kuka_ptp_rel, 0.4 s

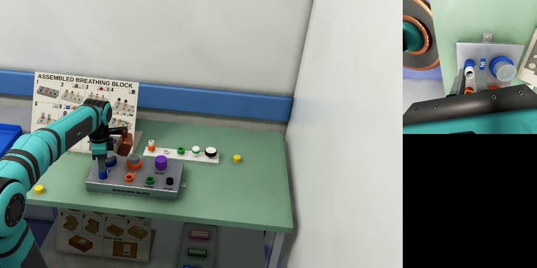R joints 20 -16 122 0 74 70, 459 -145 894, 0 0 -100, 100 0 0, 21. Base. Camera -713 -251 1845, 80 -17 -57, -16 -98 5

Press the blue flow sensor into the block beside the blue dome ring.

PTP_REL {A1 -0.01, A2 0.11, A3 0.14, A4 -0.01, A5 -0.23, A6 0.01}
GRIP(14.6)
